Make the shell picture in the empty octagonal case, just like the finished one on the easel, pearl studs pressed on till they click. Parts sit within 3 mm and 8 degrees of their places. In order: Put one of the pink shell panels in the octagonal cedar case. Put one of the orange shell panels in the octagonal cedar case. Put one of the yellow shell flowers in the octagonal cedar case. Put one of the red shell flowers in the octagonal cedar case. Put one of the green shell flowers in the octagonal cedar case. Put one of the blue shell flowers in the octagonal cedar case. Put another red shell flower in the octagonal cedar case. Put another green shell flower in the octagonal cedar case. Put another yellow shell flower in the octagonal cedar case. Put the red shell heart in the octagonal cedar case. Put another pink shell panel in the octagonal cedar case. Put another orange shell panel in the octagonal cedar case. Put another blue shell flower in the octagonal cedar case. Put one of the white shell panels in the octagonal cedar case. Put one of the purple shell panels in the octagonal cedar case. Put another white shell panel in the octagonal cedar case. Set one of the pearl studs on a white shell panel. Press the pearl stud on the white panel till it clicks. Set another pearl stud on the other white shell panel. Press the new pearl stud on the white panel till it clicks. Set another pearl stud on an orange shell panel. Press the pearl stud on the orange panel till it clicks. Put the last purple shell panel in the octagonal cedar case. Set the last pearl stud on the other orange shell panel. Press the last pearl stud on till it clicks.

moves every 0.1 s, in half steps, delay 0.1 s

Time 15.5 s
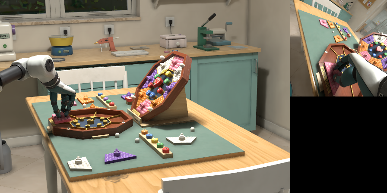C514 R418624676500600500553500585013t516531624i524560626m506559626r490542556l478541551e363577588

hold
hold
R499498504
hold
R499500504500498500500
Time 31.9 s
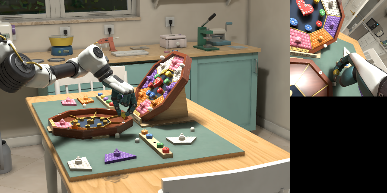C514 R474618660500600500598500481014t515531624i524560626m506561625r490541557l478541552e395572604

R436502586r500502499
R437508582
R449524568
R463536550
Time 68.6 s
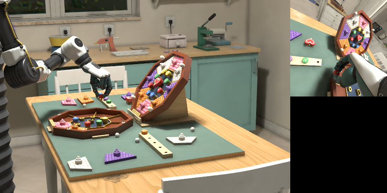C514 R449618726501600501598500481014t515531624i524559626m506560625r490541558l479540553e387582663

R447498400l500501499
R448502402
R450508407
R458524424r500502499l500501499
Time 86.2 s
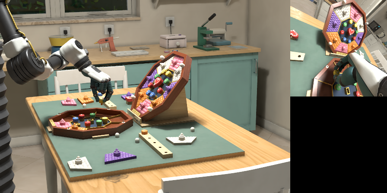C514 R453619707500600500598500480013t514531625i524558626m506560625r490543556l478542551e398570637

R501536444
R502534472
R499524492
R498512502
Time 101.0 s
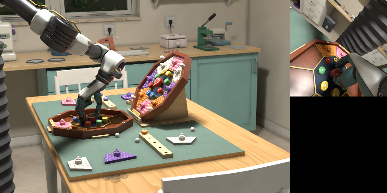C514 R443629685500600500406500465026t515526624i524566626m506568625r490543556l478542551e426546638

R500474502t500496500i499505500m500505500
R497452506t500492500i499509500m500509500r500499502l500499501
R491444523498504498500r500498506l501498505
R480450542500510500500t500496500i500504500m501503500r500499505l500499504
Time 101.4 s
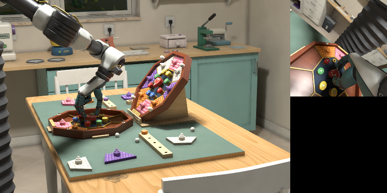C514 R443625685500600500406500465035t515522624i523571626m506573625r490543556l478542551e429540637

R477468553500512500500m501499500r500499507l501498504
R479486552500512500500l501499504
R485498534t500501500r500499504l501499504
R494498513r500500502
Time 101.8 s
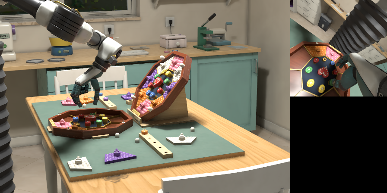C514 R439618695500600500404500472043t515518624i523576626m507576625r490541563l478539556e431539640

hold
Rr500500501l500500501
hold
hold
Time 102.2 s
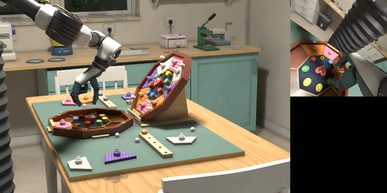C514 R439618696500600500404500473042t515518624i523576626m507575625r490540566l478539560e430542640

hold
R498500500
hold
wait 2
R489496525500508500500t500504500i501496500m500496500
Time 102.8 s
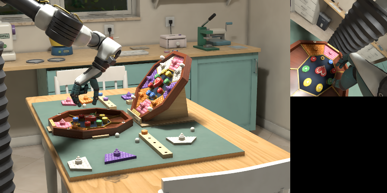C514 R439619696500600500404500473042t515518624i523576626m507575625r490540566l478539560e430542640

R477496553500514500500t501505499i500497499m500498499
R467498584500520500500t500503500i500497500m500497500
R460498602500526500500t501506499i500496499m500497499r500500499l500500499
R455498611500528500500t500499500i501500500m500501500r500499500l501500500
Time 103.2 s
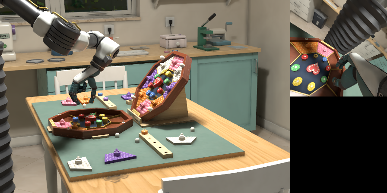C514 R435619705500600500402500481035t515522624i523572625m507573625r490540566l479539560e426551645

R455496613500528500500t500506499i500497499m500497499r500500499l500500499
R455498613500528500500t500498501i500501501m500500501r500500501l500500501
R455498613500530500500
R455498613500530498500
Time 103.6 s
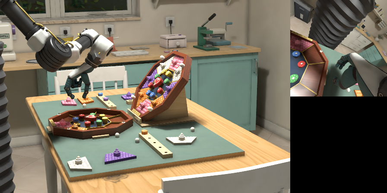C514 R425619731499600500400499504031t515525624i524571625m507571625r490540566l478539559e412570667

R455496611500528498500
R455496611500528498500
R455498611502528500500
R455508609502528500500
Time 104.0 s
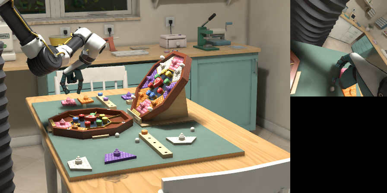C514 R417619754500600499403500524034t515523625i524571626m507571625r490540566l478539560e400576687

R460520600500526498500
R470534571500518498500
R483540538502510498500
R492528513
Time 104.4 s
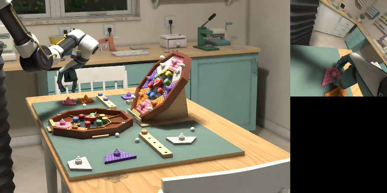C514 R410623771500600499408500538034t515523625i524571626m507571625r490540566l478539560e392576699

R498510502
hold
hold
hold
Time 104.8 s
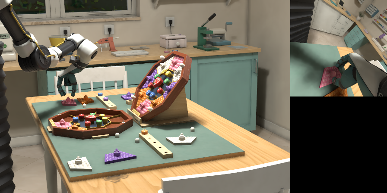C514 R409627773500600500408500540034t515523625i524571626m507571625r490540566l478539560e391576700

hold
hold
R498496498
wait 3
R498514498t500506500i500493500m500495500
R498528498
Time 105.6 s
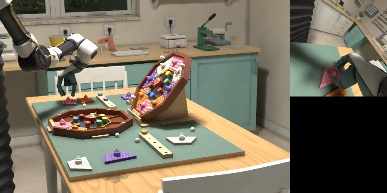C514 R410627773500600500408500540034t515523625i524571626m507571625r490540566l478539560e391576700

R496530497t500506500i500492500m500494500
R498520500t500506500i500492500m500494500
R498508500i500492500m500494500
Rt500505500i500492499m500494500
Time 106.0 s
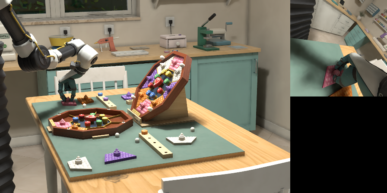C514 R410633773500600500408500540017t515530625i524561626m507564626r490540566l478539560e390576701

Rt500501500i500496499m500494500
Rt500505498i499495498m500498499r500500499
Rt500510497i498494498m499497498r500500498l501500498
R498492500t501516495i498493498m499496497r500500497
R498464500t502516495m499495497r500500497l501501497
